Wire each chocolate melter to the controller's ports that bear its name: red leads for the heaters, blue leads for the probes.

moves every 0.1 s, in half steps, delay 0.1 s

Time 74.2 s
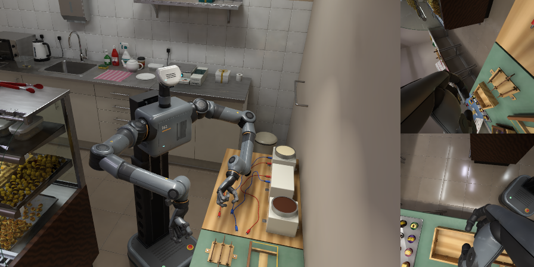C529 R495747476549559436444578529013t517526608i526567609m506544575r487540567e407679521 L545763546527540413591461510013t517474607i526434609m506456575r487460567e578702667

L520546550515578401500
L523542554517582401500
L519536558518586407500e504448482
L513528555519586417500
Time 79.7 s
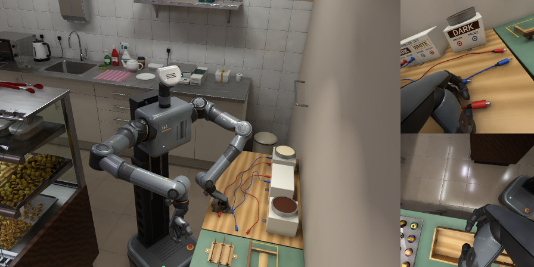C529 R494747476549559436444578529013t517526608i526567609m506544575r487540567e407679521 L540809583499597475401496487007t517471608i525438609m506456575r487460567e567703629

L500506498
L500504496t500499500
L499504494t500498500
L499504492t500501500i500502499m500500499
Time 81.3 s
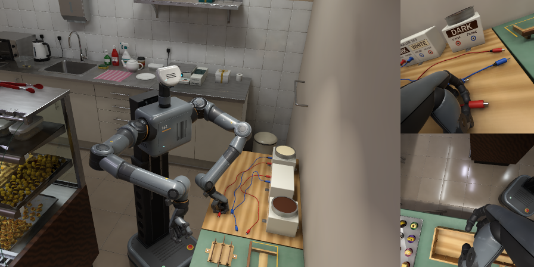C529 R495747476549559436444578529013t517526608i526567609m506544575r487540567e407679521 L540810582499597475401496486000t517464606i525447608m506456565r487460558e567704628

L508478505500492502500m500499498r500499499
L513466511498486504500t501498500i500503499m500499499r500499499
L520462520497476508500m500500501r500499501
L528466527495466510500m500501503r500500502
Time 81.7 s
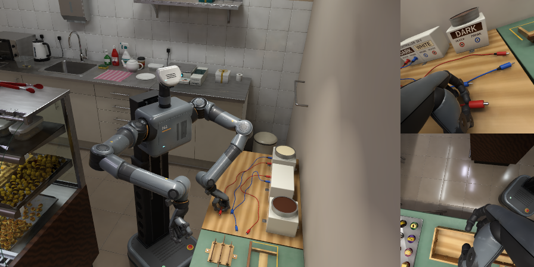C529 R495747476549559436444578529013t517526608i526567609m506544575r487540567e407679521 L541806583499597475402494481000t517464607i525447609m506455564r487458557e569701630

L534474529495460512500
L535480531495458512500
L535484533495456512500
L535488533495456512500
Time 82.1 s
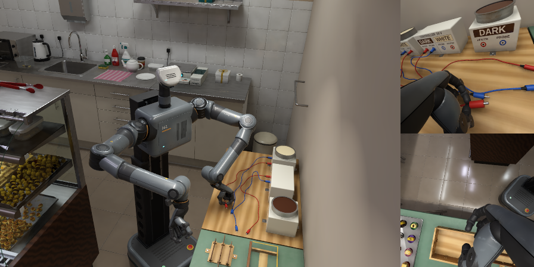C529 R495747476549559436444578529013t517526608i526567609m506544575r487540567e407679521 L548799589499596471413485454000t517465607i524447609m506456566r487458559e574698640

L537488533493456513500
L537490533493456513500
L537492535495456514500
L539494536495456512500
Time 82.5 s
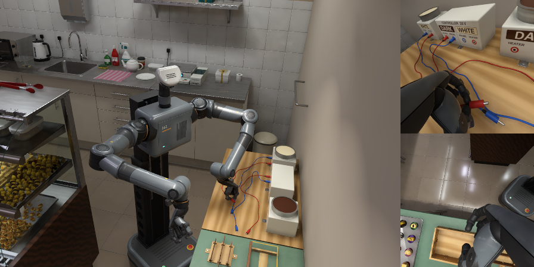C529 R495747476549559436444578529013t517526608i526567609m506544575r487540567e407679521 L557796597501594466438474426000t517465607i524447609m506456566r487458559e578695655

L541496536495454512500
L541498536495456514500
L541500538495456514500t501497499m500500501r500500501
L541500538493456511500
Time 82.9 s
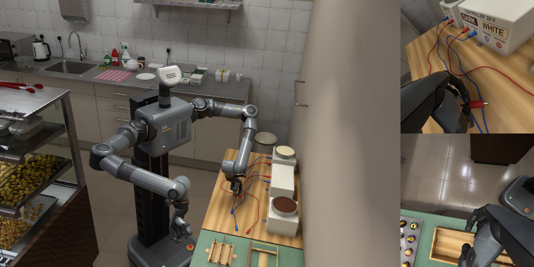C529 R495747476549559436444578529013t517526608i526567609m506544575r487540567e407679521 L565796604504593463466467412000t517465607i524447609m506456566r487458559e579694665

L543502538493456511500i500504498
L545504538495456514500i500503498
L541506534495460512500
L536506529495466510500
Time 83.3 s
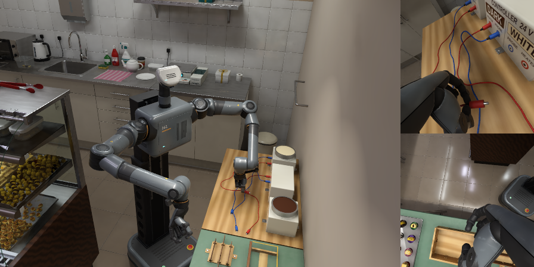C529 R495747476549559436444578529013t517526608i526567609m506544575r487540567e407679521 L574796612509592461500461408000t517464607i524447609m506456567r487458560e579693676

L526504524497474508500t501496499i500504498m500500499r500500499
L519502516497482506500t501497499i500503498
L511500509498488502500
Lm500500501r500500501
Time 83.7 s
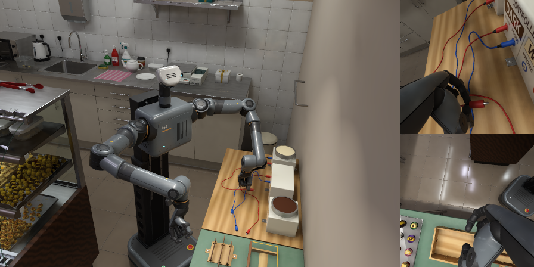C529 R495747476549559436444578529013t517526608i526567609m506544575r487540567e407679521 L581797618512591461523459412000t517464607i524447609m506456567r487458559e577692682

L500500502500500500500
hold
L500500500
L506502499
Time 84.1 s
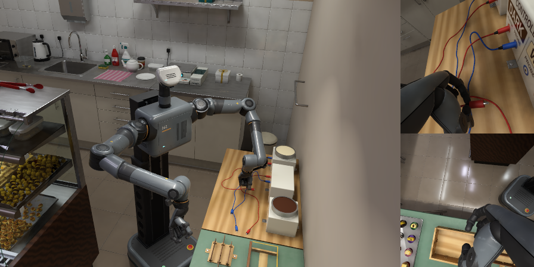C529 R495747476549559436444578529013t517526608i526567609m506544575r487540567e407679521 L581797618512591461524459412000t517464607i524447609m506456568r487458560e577692682

L520506496500502500500
L533510495500504502500
L541512494500506502500e504502482
L543512494500506500500e504502480
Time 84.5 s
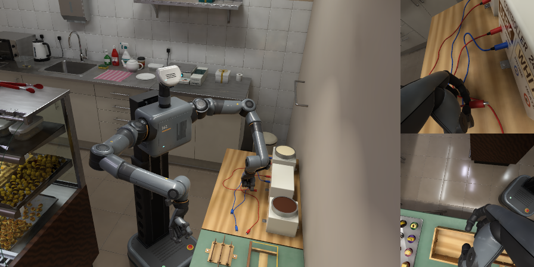C529 R495747477549559436444578529013t517526608i526567609m506544575r487540567e407679521 L588799617510591461522459411000t517464607i524447609m506456568r487458560e578693680

L541508494500504500500e501510490
L533506493500502500500e501512490
L524502496
L516500497
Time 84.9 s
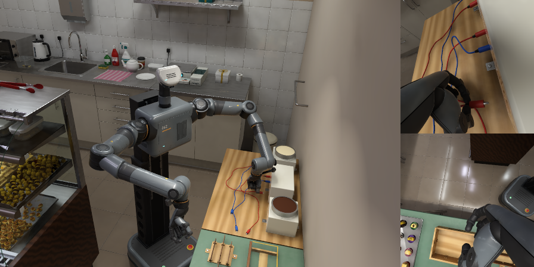C529 R495747476549559436444578529013t517526608i526567609m506544575r487540567e407678521 L594801616509591461520460411000t517464607i524447609m506456568r487458560e578695678

L506500499
hold
hold
L506498499501502506500
L512498497503502510500
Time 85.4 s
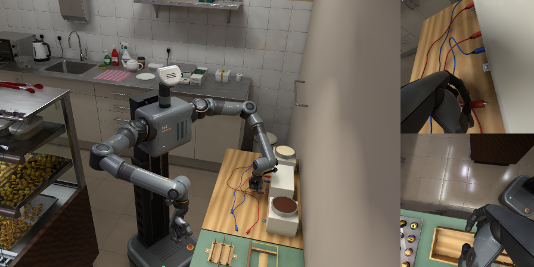C529 R495747476549559436444578529013t517526608i526567609m506544575r487540567e407679521 L596801615509591461520459411000t517464607i524447609m506456568r487458560e578695678

L512500497
L510500499502500502500
L508498499
L510498497
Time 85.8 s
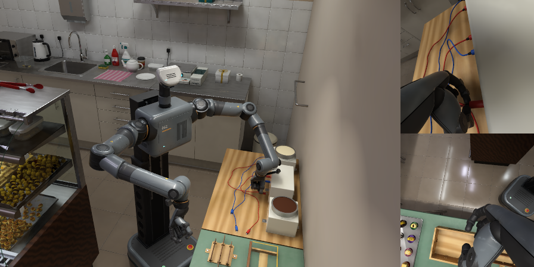C529 R495747476549559436444578529013t517526608i526567609m506544575r487540567e407679521 L599801615504593462521462410000t517464607i524447609m506456568r487458560e578696676

L510500497
L508500497
L510500497
L510500497500498500500
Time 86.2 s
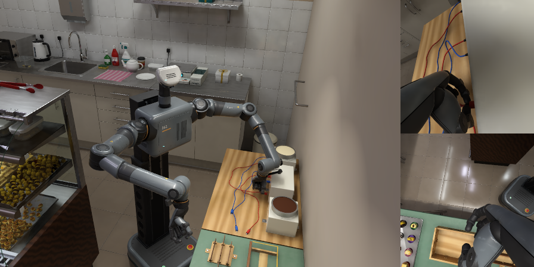C529 R495747476549559436444578529013t517526608i526567609m506544575r487540567e407679521 L601801614504593462521462410000t517464607i525447609m506456568r487458560e578697675

L512500497
L514500497500498500500t501497499i500504498
Lt501496499i500505498m500500499r500500499
Li500506497m500500498r500499498
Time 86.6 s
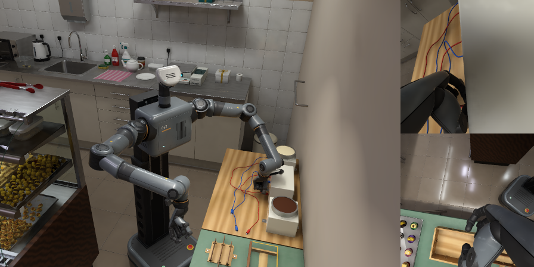C529 R494747477549559436444578529013t517526608i526567609m506544575r487540567e407679521 L602801614504593463523463410000t516464607i525446609m506456568r487458560e578697674

L506500499497500490500t502495498m500500497r500499497
L506500499494500481500t502495498i499507496
L506498497495500486500m500499498
L506498497t502495498r500500499
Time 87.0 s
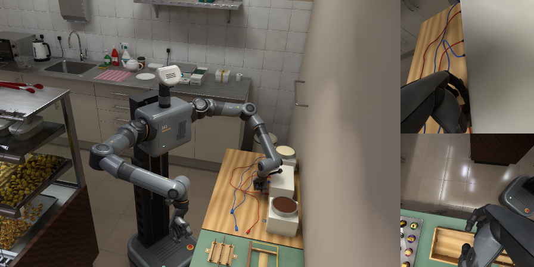C529 R494747477549559436444578529013t517526608i526567609m506544575r487540567e407679521 L602801614511591461520459411000t516463607i525446610m506456565r486457558e578696675

hold
hold
L510500497497500492500
L514500497496500482500
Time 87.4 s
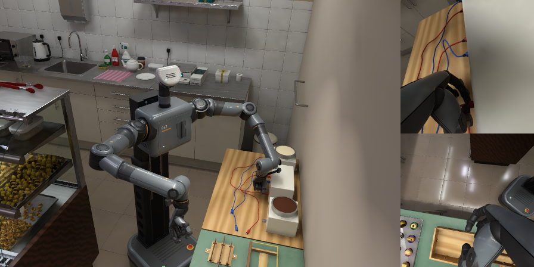C529 R494747477549559436444578529013t517526608i526567609m506544575r487540567e407679521 L602801614513591460519458411000t516463607i525446610m506455564r486457557e578696676

L516498495496500480500
L517498493496500480500
L519500494494500479500
L521498494494500481500
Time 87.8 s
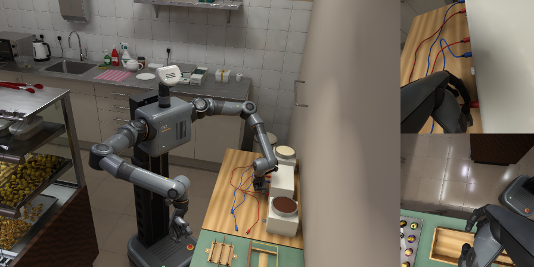C529 R494747477549559436444578529013t517526608i526567609m506544575r487540567e407679521 L604801614524587458514454412000t516462607i525445610m506455564r486457557e578695676

hold
hold
hold
L514496495
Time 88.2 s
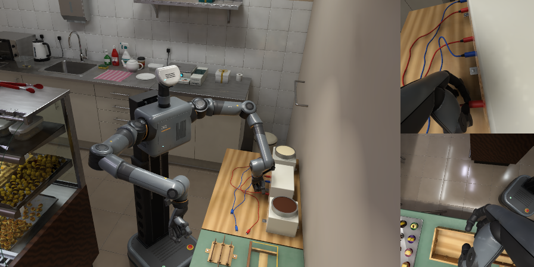C529 R494747477549559436445578529013t517526608i526567609m506544575r487540567e407679521 L604801614531584456510451413000t516462607i525445610m506455564r486457557e578694676

L506496497498502496500
L500496500
L494496501500504498500
L494498501
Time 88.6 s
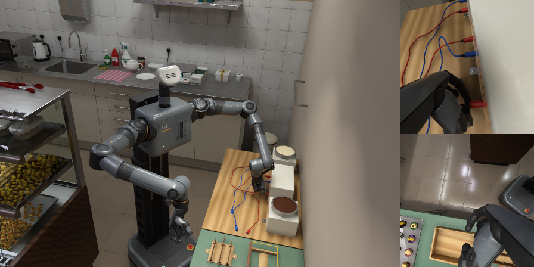C529 R495747476549559436444578529013t517526608i526567609m506544575r487540567e407679521 L604801614532584455509450414000t517462607i525445610m506455564r486457557e578694677

hold
hold
L498498500t501496498i500507495
L500498498t500502499i500500497m500501504r500501504
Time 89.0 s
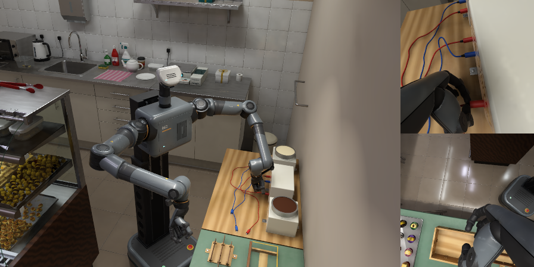C529 R495747476549559436444578529013t517526608i526567609m506544575r487540567e407679521 L603801614532584455508451413000t517463607i525445611m506455564r486457557e578694677

Lt500509501i501491498m500502508r500501505
Lt500511501i501489499m500500507r500503508
L500494500t500510501i501489500m500500506r500502507
L496488502t500505500i500494500m500500504r500501505
